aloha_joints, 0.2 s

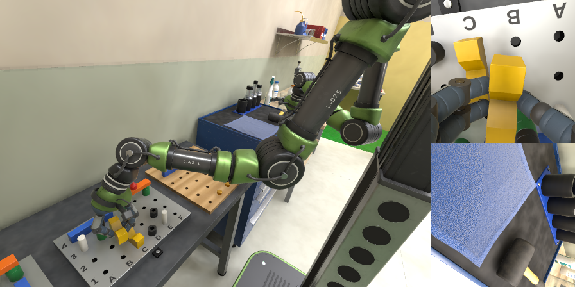R joints 31 -20 137 0 -108 -1, 382 -394 1094, 65 -37 -67, 58 -33 74, 126, tips 0 -75 146, 12 74 147, -12 74 147. L joints 33 10 84 -28 -66 -130, 472 528 940, 1 -3 -100, 22 98 -2, 19, tips 0 19 145, 12 -17 146, -12 -17 147. Torso joints 802. Base. Camera 80 728 1439, 45 -76 -47, -82 -56 11
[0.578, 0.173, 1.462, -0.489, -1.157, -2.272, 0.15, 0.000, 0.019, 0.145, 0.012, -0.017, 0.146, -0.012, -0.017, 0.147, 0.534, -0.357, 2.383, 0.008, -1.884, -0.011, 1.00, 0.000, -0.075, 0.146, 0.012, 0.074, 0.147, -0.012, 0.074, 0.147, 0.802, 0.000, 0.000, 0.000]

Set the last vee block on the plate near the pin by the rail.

[0.670, 0.267, 1.304, -0.549, -1.143, -2.152, 0.03, 0.000, 0.004, 0.140, 0.012, -0.007, 0.143, -0.012, -0.006, 0.143, 0.534, -0.358, 2.382, 0.007, -1.883, -0.011, 1.00, 0.000, -0.075, 0.146, 0.012, 0.074, 0.147, -0.012, 0.074, 0.147, 0.803, 0.000, 0.000, 0.000]
